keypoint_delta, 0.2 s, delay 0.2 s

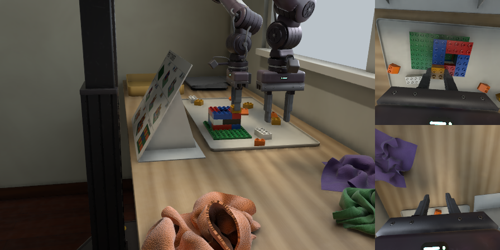R 235 258 922, 0 100 0, -99 0 -14, 40. L 167 302 1224, 0 100 0, -13 0 99, 30. Base. Camera 394, 0 29 96, 100 -1 0

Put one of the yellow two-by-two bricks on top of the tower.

R501500500499501500499501500 L500511500503501470495500530 B500500500
